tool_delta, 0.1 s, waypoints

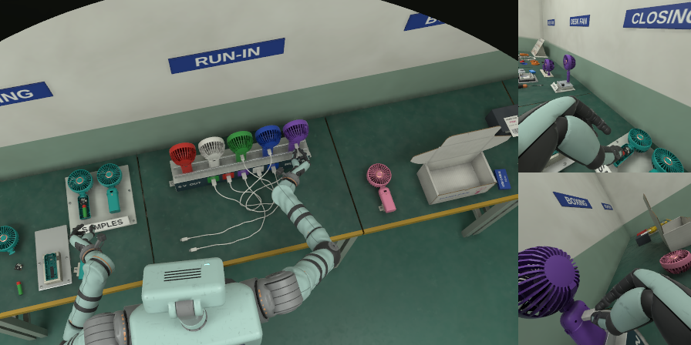R 183 1730 860, -18 21 96, 98 0 18, 0, tips 12 32 104, 14 46 105, 5 37 54. L -529 1616 519, 7 58 81, 100 -1 -8, 11, tips 13 -23 104, 13 -56 106, 5 -36 62. Base. Camera 1894, 2 91 41, 100 -2 0

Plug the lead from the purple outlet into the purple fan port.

R499500499501500500501t501495500i500504500m500500504 L500498503500500500501t500500500i500500499m500500500 B500501500
